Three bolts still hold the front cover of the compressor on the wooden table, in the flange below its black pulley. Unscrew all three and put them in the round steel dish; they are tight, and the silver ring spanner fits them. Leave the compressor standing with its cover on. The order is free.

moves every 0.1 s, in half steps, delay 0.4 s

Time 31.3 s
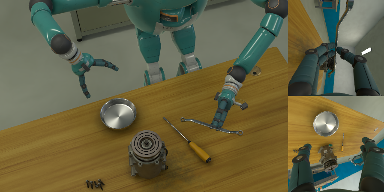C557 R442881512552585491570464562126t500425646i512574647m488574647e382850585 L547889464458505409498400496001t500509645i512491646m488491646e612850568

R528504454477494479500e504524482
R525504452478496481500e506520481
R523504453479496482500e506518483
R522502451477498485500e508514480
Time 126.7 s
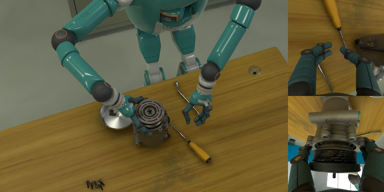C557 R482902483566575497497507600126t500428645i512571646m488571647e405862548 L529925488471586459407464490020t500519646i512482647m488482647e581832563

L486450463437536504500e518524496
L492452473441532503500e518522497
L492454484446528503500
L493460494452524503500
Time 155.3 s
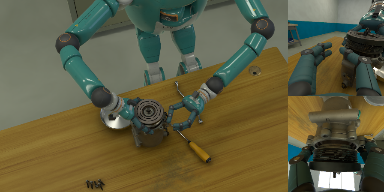C557 R482902482565576506483507598112t500435646i512568647m488561647e409863544 L509900474427500431431500573020t500519645i512482647m488482647e601874563

Lt500504502
L497500493t500503501
L488500455t500503501
L480498422t500502501
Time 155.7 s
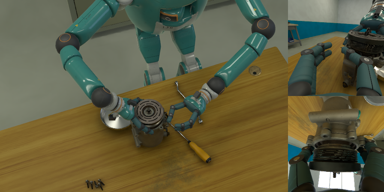C557 R482902482565576506483507598112t500435646i512568647m488561647e409863544 L510900474428500431431500572024t500523646i512482647m488482647e602874563

L475498443500500500500
L473496484t500499500
Rt500526502m500472502 L480498514t500499499
L480498527t500500499
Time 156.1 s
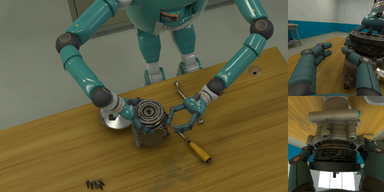C557 R482902482565576506484507598112t500435646i512568647m488561647e409863544 L509900470427500431431500573025t500524647i512482647m488482647e598874562

L483498536
L487498545t500507501e535522513
L490498547t500511502e532518512
L492500541501500502500t500513503e528516513
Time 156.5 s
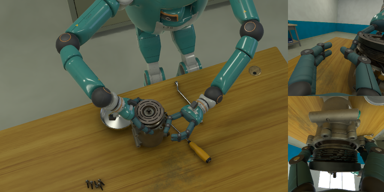C557 R482902482565576506484507598112t500435646i512568647m488561647e409863544 L506900464427500432432500573019t500518646i512482647m488482647e590873560

L505500524t500516504
L518500502t500518505
L509500460t500518505
L492500422500498500500t500514504
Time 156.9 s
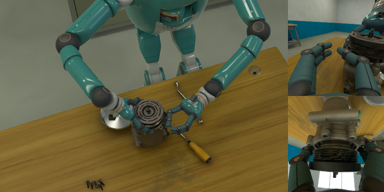C557 R482902482565576506483507598112t500435646i512568647m488561647e409863544 L506900471427500432432501573012t500511642i512482647m488482647e598876562

L478496436t500508502
L473494478t500503501
L476498511t500501500
L477498525t500501500
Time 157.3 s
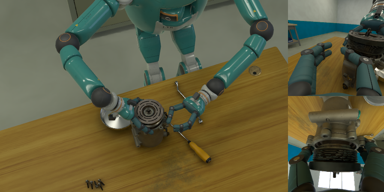C557 R482902482565576506483507598112t500435646i512568647m488561647e409863544 L508900471427500432432500573024t500522646i512482647m488482647e599877563

L482498537t500503500
L484498544t500505501e533534515
L485498546498500501500e532534516
L488498543t500511503e529528515
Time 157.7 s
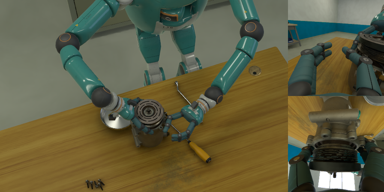C557 R482902482565576506483507598112t500435646i512568647m488561647e409863544 L506900463427500432432500573024t500523647i512482647m488482647e590874560

L500500528t500514503e524518512
L516500509t500517504
L512500474t500518504e488482492
L498500437t500514503e440456471
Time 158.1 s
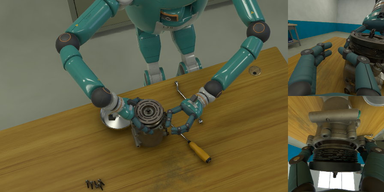C557 R481902482565576506483507598112t500435646i512568647m488562647e409863544 L506900471427500432432501573014t500513644i512482647m488482647e598879563

L484496427e417454467
L475494460t500504501
L473498497t500501500
L479498518t500500499
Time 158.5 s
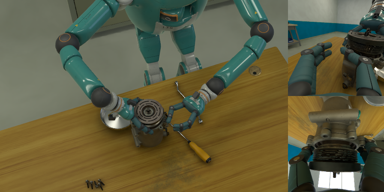C557 R481902482565576506483507598112t500435646i512568647m488561647e409864544 L509900472427500432432500573023t500522646i512482647m488482647e601880564

L481498530t500501500
L483498540t500504501
L485498546t500507502
L487498545
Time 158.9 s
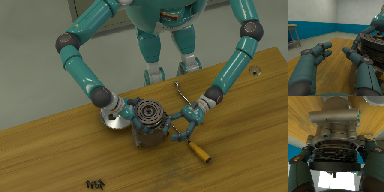C557 R482902482565576506483507598112t500436646i512568647m488562647e409863544 L506900463426500432432501574026t500525647i512482647m488482647e590874560

L492498537t500513503
L509500518t500515504
L517500494t500517505
L507500461t500516504e475472484
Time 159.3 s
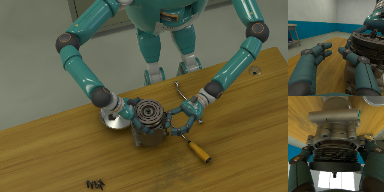C557 R481902482565576506483507598112t500436646i512568647m488562647e409863544 L506900470427500432432501573015t500514644i512482647m488482647e597880563

L493500436e439444467
L483494438
L477494468t500503500
L476496498t500501500
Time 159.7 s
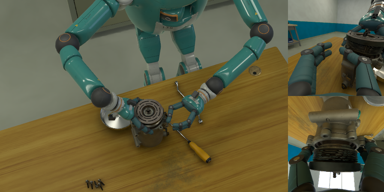C557 R481902482565576506483507598112t500435646i512568647m488561647e409864544 L508900473427500432432501573020t500519645i512482647m488482647e602883565

L479498518t500499500
R508500499 L481498528t500499500
Ri500481504m500471502 L483498540t500503500
L486498548
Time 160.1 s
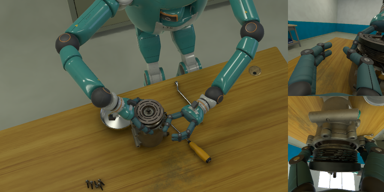C557 R482902482565576506483507598112t500435646i512568647m488561647e409863544 L506900463426500432432501574028t500527647i512482647m488482647e590875560

L489498545501500502500
L494498536t500513503
L511498517t500516504
L520498503t500518505e517494504
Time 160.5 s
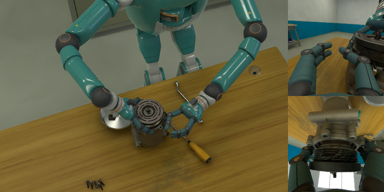C557 R481902482565576506483507598112t500436646i512568647m488562647e409863544 L506900468427500432432501573016t500514645i512482647m488482647e595879562

L515498499t500516504
Lt500512503
hold
hold
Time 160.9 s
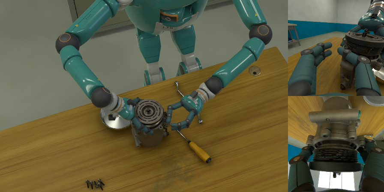C557 R481902482565576506483507598112t500435646i512568647m488561647e409863544 L507900474427500432432500573015t500514643i512482647m488482647e602886566

L492500473500500500500t500508502e474472482
L486500445t500507502e443444466
L482494434t500505502
L480492456t500502501
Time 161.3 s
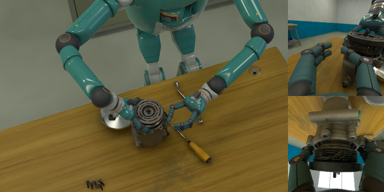C557 R482902482565576506483507598112t500435646i512568647m488561647e409863544 L510900474427500432432500573023t500522646i512482647m488482647e603885566

L474494486t500499500
L476498511t500498499
L479498525t500499499
L482498537
